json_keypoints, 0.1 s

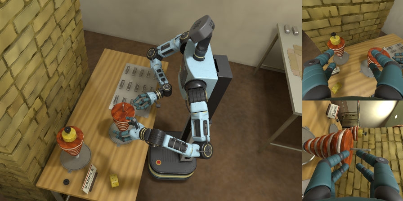R 382 117 282, 87 46 -18, 16 9 98, 14, tips 19 -14 129, 19 16 130, -19 16 130, -19 -18 130. L 451 387 440, 72 -49 -48, -57 -82 0, 86, tips 19 51 131, 19 -51 132, -19 -51 131, -19 51 131. Base. Camera 421 1056 1531, -8 -61 -78, -99 1 10
{"right": {"points": [277.7, 61.6, 303.6, 379.1, 115.8, 265.1, 384.5, 118.8, 298.6], "thumb": [18.6, -14.5, 129.4], "index": [18.6, 15.7, 130.3], "middle": [-18.6, 15.7, 130.5], "ring": [-18.6, -17.5, 130.3]}, "left": {"points": [364.0, 446.1, 498.0, 420.9, 343.1, 440.1, 480.8, 430.4, 440.4], "thumb": [18.6, 51.0, 131.2], "index": [18.6, -51.1, 131.6], "middle": [-18.6, -51.0, 131.2], "ring": [-18.6, 51.0, 131.2]}, "base": [0.0, 0.0, 0.000]}

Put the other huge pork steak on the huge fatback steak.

{"right": {"points": [271.9, 41.8, 304.9, 373.4, 95.8, 266.4, 378.8, 98.7, 300.1], "thumb": [18.6, -14.7, 129.7], "index": [18.6, 15.6, 130.0], "middle": [-18.6, 17.7, 130.5], "ring": [-18.6, -15.7, 130.0]}, "left": {"points": [363.6, 445.9, 498.3, 420.0, 342.3, 440.2, 480.8, 431.1, 440.6], "thumb": [18.6, 51.3, 131.2], "index": [18.6, -51.6, 131.4], "middle": [-18.6, -51.4, 131.0], "ring": [-18.6, 51.5, 130.9]}, "base": [-0.1, -0.1, 0.000]}
